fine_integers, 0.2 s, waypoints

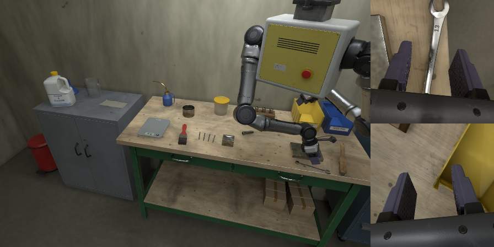R 396 38 202, 19 48 -86, 93 -38 0, 46. L 85 -187 62, 13 -48 -87, -97 -25 0, 49. Base. Camera -1036 -307 869, 60 58 -55, 69 -72 0
39631,3770,20230,-22983,-15452,-6379,4602,8486,-18694,6176,21876,-16910,5875,4854,0,0,0

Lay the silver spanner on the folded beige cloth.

39653,3789,20213,-22979,-15450,-6380,4602,8101,-19319,4074,21720,-16948,5808,4854,-13,19,0
